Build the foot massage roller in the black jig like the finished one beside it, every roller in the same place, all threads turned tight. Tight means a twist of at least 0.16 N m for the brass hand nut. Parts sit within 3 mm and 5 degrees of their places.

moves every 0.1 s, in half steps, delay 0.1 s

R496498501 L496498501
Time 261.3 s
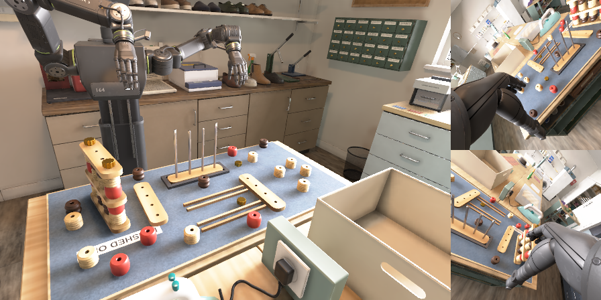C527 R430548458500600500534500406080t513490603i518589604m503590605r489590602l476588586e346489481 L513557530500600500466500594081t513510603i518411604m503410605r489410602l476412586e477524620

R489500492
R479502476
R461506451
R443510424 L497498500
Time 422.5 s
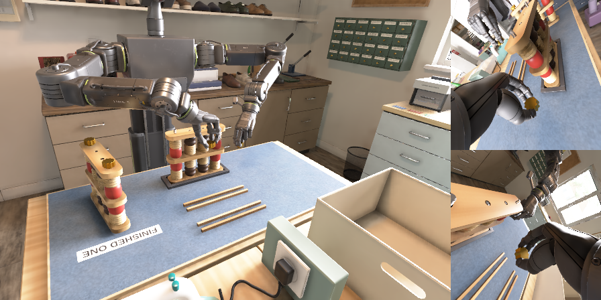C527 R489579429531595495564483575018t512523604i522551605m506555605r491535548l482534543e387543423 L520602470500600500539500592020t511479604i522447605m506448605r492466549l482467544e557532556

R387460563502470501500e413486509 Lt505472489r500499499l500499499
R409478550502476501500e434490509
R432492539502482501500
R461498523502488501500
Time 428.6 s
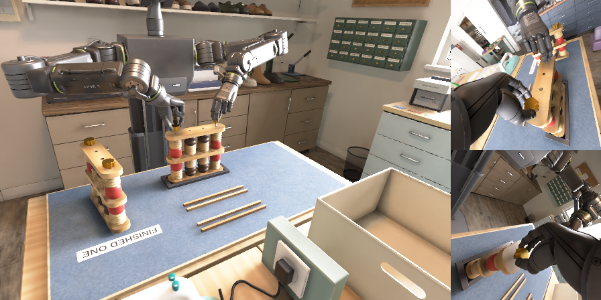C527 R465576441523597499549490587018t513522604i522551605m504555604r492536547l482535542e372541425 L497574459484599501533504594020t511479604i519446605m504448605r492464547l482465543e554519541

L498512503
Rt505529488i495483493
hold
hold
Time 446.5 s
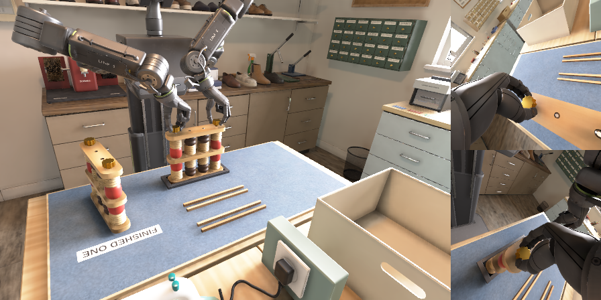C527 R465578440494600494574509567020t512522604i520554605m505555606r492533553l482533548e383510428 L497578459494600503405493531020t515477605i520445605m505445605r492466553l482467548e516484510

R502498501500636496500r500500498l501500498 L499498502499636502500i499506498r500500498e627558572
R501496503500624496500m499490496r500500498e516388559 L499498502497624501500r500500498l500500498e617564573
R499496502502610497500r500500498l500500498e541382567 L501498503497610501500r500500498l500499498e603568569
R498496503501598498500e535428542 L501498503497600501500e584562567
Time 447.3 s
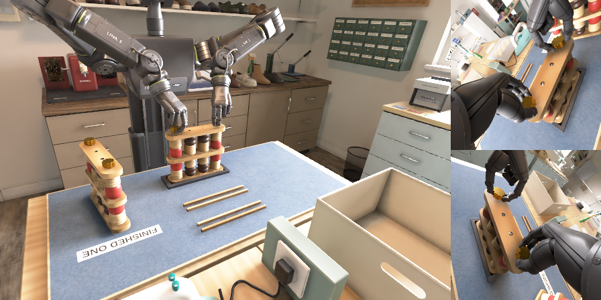C527 R465578441493600505579509439020t512521604i520553605m505555605r492533549l482533544e386496435 L497578460502600509515491598020t515477604i519445605m505445605r492466549l482466544e546503531

R500496500497638498500t501512497r500501499l500501499e599488510 L502498501496634502500e548604517
R498498503498640499500e617462538 L503498502498636503500
R496496502497642501500e629438568 L502498501500642504500t497485496m500507497r499499499
R496496502499644502500e624452570 L501498503500644504500
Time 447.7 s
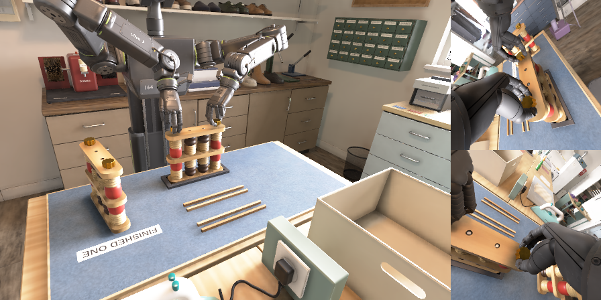C527 R465578440500600508511508401020t511521604i520553605m505555605r492534548l482534543e403491439 L497578460508600505580490559020t515477604i520445605m505445605r492465548l482465543e552518532

R497496505499646502500r500501499l500501499e614466571 L499498502501646505500e482550424
R497496505499646502500e602478568 L499500502501646505500e465520411
R499496506499638502500e585490556 L497498501502638504500t497488497i498507498m500510497r500499499e452482408
R500496507500622500500e563502538 L496498502501622503500e444458418
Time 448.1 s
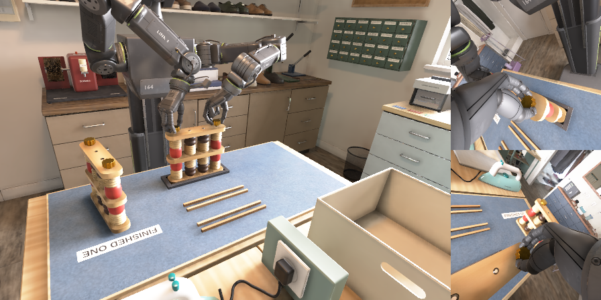C527 R465578440505600505434507425020t511521604i520553605m505555605r492535547l482535543e420486451 L498578460508600498598492480020t514476604i520444605m505444605r491464547l482465543e548522519

R500496507500596500500t502512497r499501500 L496498502502596501500e441440432
R500496507503568499500 L497498501500568500500t499486496i499505499m500508497e445436451
R500498507503542499500 L499498502500542500500e457446467
hold
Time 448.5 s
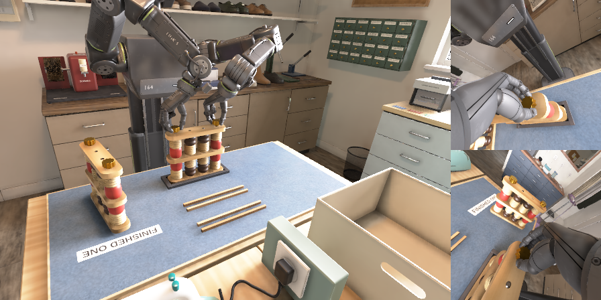C527 R465578440507600502408507462020t511522604i520553605m505555606r491536547l482535543e425487453 L497578460505600495578493438020t514477605i519445605m505445605r491464547l482465543e539513510

hold
hold
Lt498488497i500504499m500507498
Lt498490497i500503499m500506498
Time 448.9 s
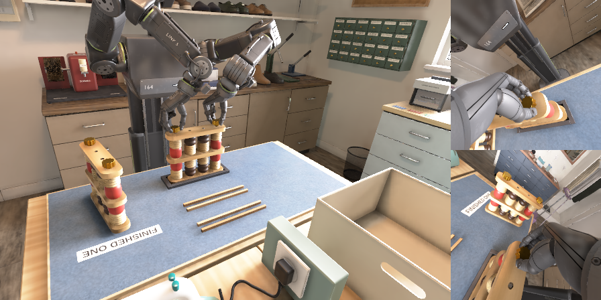C527 R465578440507600501406507466020t511522604i520553605m505555606r491536547l482535543e426487453 L497578460505600495576493436020t514477605i519445605m505445605r491464547l482465543e538511509

R499498502500500500500
hold
hold
hold
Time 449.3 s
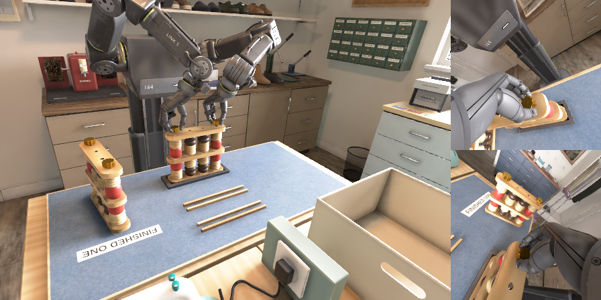C527 R465578440506600501406506466020t511521604i520553605m505555605r491536547l482535543e426487453 L497578460505600495576493436020t513478605i520445605m505444605r491464547l482465543e538511509

R497500501500500500500
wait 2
R499498502
Rt503512497m500492497
R501498503501496498500t501506499i499497499m500496499 L497498501501496498500t499495499i500501500m500503499
R501496505503490499500t499500500i500501500m499500500 L497498501501490498500t500501500i500499500m500499500
R502496508503484499500t500499500m500501500 L497498501500484500500
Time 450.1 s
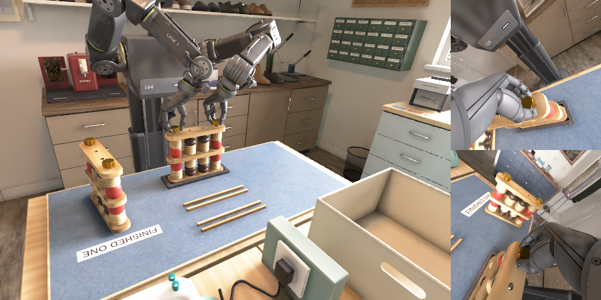C527 R465578440506600501406506465020t512521604i520552605m505555605r491536547l482535543e426487453 L497578460505600495577493436021t513478605i520445605m505444605r491464547l482465543e538511509

R501496505503482499500t500498500i500501500m500501500 L499498502500482500500t500501500i500498500m500499500
R501498505501466498500t500497500i500501500m500501500 L499500502500466500500t500502500i500498500m500498500
R501498503500440500500t500496500i500502499m500502499 L499500502500440500500t500504500i500497500m500497500
R501498503500408500500t500495500i499508499m500507499r500499503l500499501 L497500501500408500500t500506500i500494500m500494500r500500501l500500502e540512554
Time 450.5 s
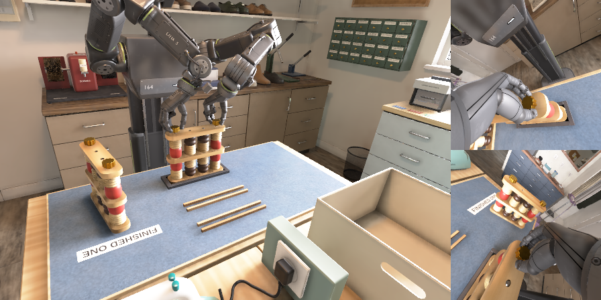C527 R465578440506600503413507451026t511518604i521557606m505558606r491536547l482535543e424486453 L497578459506600497586493449026t513480605i520442605m505442605r491464547l482465543e540511512

R501498503500382500500t501497500i499509499l500498504 L499498502498382499500r500502505l500502504e552524576
R498498503502366501500i500505500m500504500r501498504l500499503e435488473 L497498501498366499500t499502500m500497500r500501504l501503504
R498498503500358500500r500499505l501499505e409512441 L497496501497358501500r500501505l501502504e531482581
R498498503500358500500m500499500 L496496500499358502500r500501504l500500502e515462572
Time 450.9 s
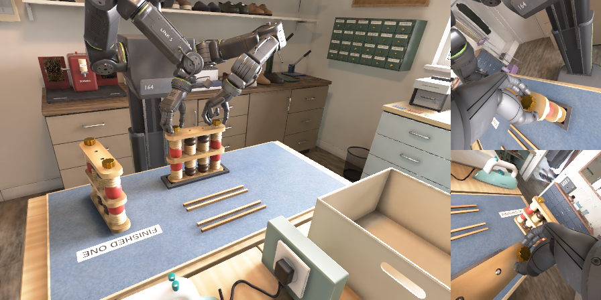C527 R466578441503600507453507412037t512515604i520564605m505564605r492534551l481533546e418483452 L498578460509600501600491503036t513485605i520437605m505436605r491465551l482467546e546512522

R497500501501360498500e384544426 L495496497498360503500l500500501e490436552
R497500501501370498500r500500502l500500501e379560425 L494496499498370503500r500500502l500500501
R497500501499384497500l500500501e384566433 L495496501498382503500e433386502
R496498500499394497500e396566447 L495496504498394503500l501500501e448426494
